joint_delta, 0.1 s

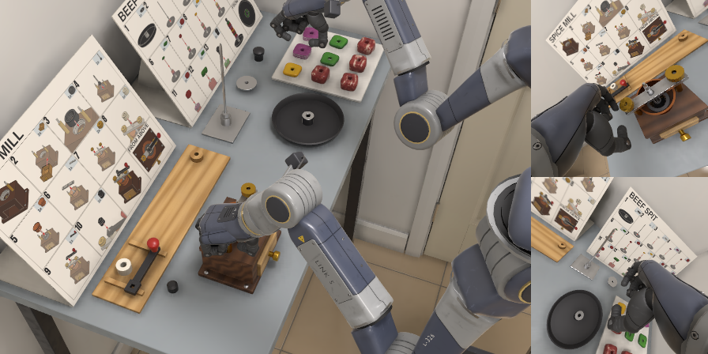R joints -3 41 26 96 -3 -99 -24, 553 -299 212, 0 0 -100, 100 0 0, 22, tips 16 21 106, 17 73 108, 6 44 74, -10 40 66, -21 39 59. L joints 30 26 -46 106 6 -88 22, 509 156 135, 0 0 -100, -100 -1 0, 17, tips 17 -24 106, 17 -69 108, 6 -43 74, -10 -40 66, -21 -39 59. Torso joints 681. Base. Camera 193 744 1127, 25 -59 -77, -93 -38 -1

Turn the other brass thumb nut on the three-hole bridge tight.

R500500500500500500500501t500500500i501500500m500500499r500500499l500500499 L499501500500500500500499t500500500i500500500m500500499r500500500l501500500 B500500500
